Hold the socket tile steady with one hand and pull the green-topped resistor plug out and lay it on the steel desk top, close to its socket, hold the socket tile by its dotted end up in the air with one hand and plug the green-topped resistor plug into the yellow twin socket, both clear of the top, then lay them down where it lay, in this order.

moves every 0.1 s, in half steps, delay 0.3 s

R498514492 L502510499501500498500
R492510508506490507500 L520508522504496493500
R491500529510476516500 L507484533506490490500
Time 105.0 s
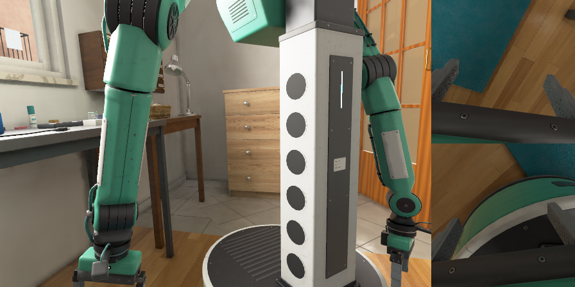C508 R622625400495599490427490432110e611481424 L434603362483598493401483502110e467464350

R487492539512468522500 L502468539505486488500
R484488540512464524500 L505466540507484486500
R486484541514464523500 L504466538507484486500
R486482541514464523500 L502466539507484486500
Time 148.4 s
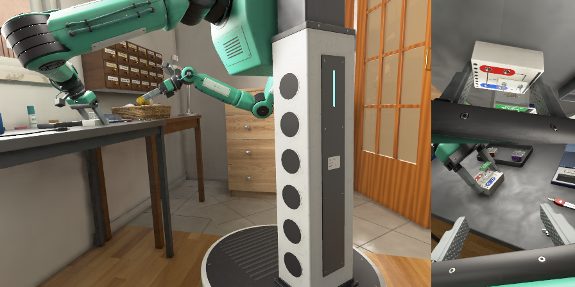C508 R424485520411542481479500598092e558498533 L380509501523584550409500542069e406462381

L500500485
L502480483499498498500
L505460478
L501450471e486506539
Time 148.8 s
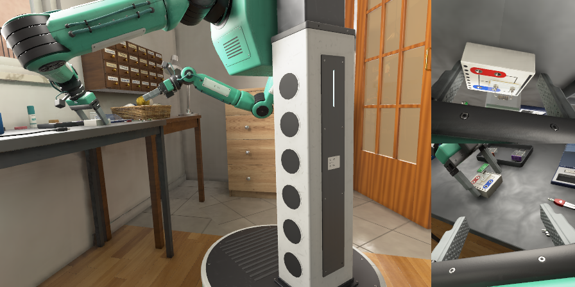C508 R424486520411542481479500598092e558498533 L380510501523584549409500542091e406462381

L491444465e485506537
L483438461499496498500e482498534
L473424462504496501500e481484528
L467406463509496504500e476470527
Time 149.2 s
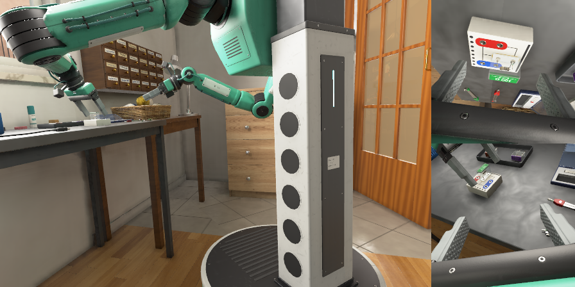C508 R424485520411542481479500598092e558498533 L379499501522583550409499542091e405459380

L463382470514496507500e470450527
L468376473516496506500e467438525
L471378477516498506500e466426521
L475394490e463420524
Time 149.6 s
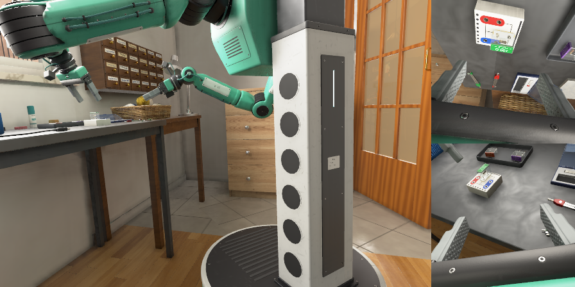C508 R424485520411542481479500598092e558498533 L375484497522584550409499542091e404456379

L480410503e462420527
hold
hold
hold
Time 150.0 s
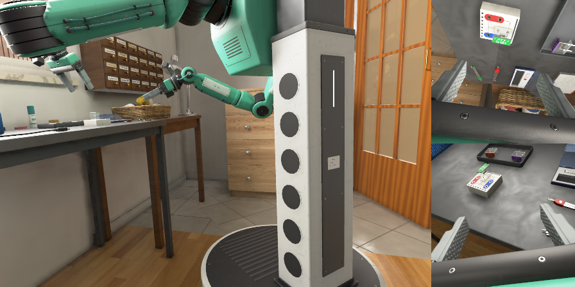C508 R424485520411542481479500598092e558498533 L372475491523584549409501541091e405456379

hold
L491430505
L491428506
L489428507
hold
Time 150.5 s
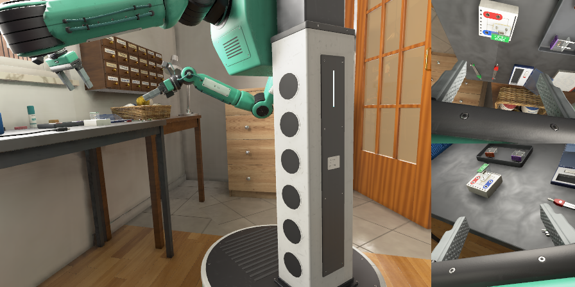C508 R424485520411542481479500598092e558498533 L372475491523584549409500541091e404456379

hold
hold
hold
hold
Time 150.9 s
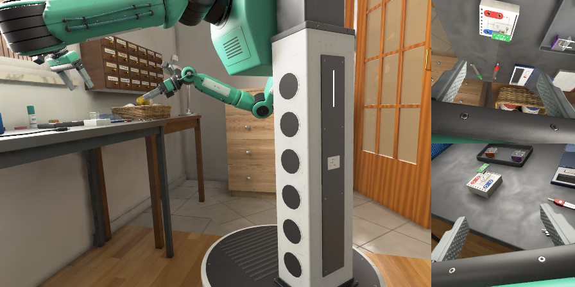C508 R424485520411542481479500598092e558498533 L373474492523584549409501541091e404455379

hold
hold
hold
hold
